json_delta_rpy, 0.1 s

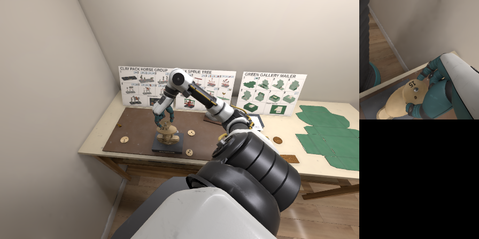R 355 -268 229, -18 5 -98, 26 97 0, 32, tips 14 13 124, 15 74 125, 6 45 63, -10 43 56, -22 41 51. Base. Head -45 50. Camera 46 -60 694, 45 -45 -77, -71 -71 0

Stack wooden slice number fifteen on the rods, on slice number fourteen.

{"arm": {"position": {"x": -0.2, "y": -0.1, "z": -2.4}, "rotation": {"roll": 0.2, "pitch": 0.8, "yaw": 0.0}, "grip": 0.17}}
